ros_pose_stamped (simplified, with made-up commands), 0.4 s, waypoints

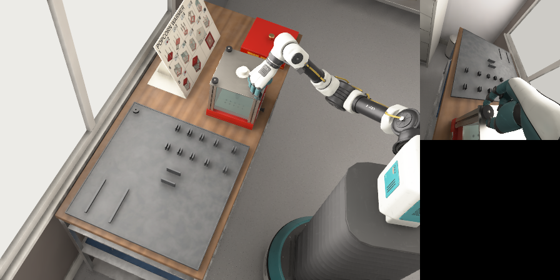R 510 -370 236, 0 0 -100, 65 76 0, 5, tips 3 32 125, 23 61 126, 6 44 69, -10 41 63, -22 41 56. Base. Camera 656 686 1583, 1 -52 -86, -99 -14 8
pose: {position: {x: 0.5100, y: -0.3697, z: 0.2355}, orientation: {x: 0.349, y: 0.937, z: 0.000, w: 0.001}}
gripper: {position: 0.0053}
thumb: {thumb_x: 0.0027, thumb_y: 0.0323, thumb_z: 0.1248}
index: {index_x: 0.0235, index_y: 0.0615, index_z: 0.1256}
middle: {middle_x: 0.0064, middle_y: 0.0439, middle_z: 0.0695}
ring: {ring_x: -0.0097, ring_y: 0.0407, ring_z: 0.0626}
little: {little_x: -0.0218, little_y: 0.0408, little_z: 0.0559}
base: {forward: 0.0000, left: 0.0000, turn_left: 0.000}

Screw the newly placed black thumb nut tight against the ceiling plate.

pose: {position: {x: 0.5110, y: -0.3706, z: 0.2353}, orientation: {x: 0.351, y: 0.936, z: -0.001, w: 0.003}}
gripper: {position: 0.0000}
thumb: {thumb_x: 0.0173, thumb_y: 0.0380, thumb_z: 0.1221}
index: {index_x: 0.0164, index_y: 0.0570, index_z: 0.1231}
middle: {middle_x: 0.0063, middle_y: 0.0442, middle_z: 0.0691}
ring: {ring_x: -0.0097, ring_y: 0.0408, ring_z: 0.0627}
little: {little_x: -0.0214, little_y: 0.0408, little_z: 0.0551}
base: {forward: 0.0001, left: 0.0000, turn_left: 0.000}
